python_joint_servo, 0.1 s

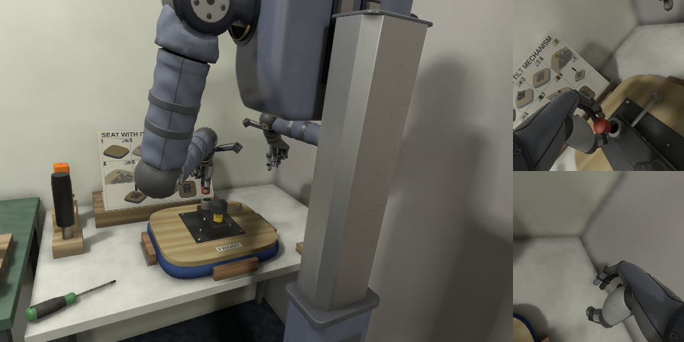R joints 20 19 -34 91 -10 -94 83, 531 -244 221, 0 0 -100, 57 -82 0, 41, tips 15 19 124, 24 75 125, 6 75 125, -10 40 66, -22 39 59. L joints 8 12 -37 96 0 -61 24, 477 52 179, 0 0 -100, -96 29 0, 22, tips 15 -27 124, 23 -64 125, 6 -64 125, -10 -43 56, -22 -42 51. Torso joints 924. Base. Camera -484 408 589, 82 -47 -31, -47 -88 8
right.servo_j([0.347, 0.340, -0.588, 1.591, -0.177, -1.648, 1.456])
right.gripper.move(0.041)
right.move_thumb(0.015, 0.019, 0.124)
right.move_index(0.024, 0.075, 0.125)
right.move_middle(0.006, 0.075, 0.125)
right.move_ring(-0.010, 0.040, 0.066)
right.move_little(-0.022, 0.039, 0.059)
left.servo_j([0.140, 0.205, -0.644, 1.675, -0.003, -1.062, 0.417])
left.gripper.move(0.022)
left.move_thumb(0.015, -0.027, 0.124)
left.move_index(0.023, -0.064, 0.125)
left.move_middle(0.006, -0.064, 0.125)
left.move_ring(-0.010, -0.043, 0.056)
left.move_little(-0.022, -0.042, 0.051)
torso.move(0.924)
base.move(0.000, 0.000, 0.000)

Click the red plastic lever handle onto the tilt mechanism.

right.servo_j([0.347, 0.341, -0.588, 1.593, -0.176, -1.649, 1.455])
right.gripper.move(0.040)
right.move_thumb(0.015, 0.020, 0.124)
right.move_ring(-0.010, 0.041, 0.065)
left.servo_j([0.233, 0.165, -0.791, 1.634, -0.033, -1.108, 0.533])
left.gripper.move(0.007)
left.move_thumb(0.014, -0.037, 0.122)
left.move_index(0.023, -0.060, 0.124)
left.move_middle(0.006, -0.059, 0.123)
left.move_ring(-0.011, -0.043, 0.056)
left.move_little(-0.021, -0.041, 0.052)
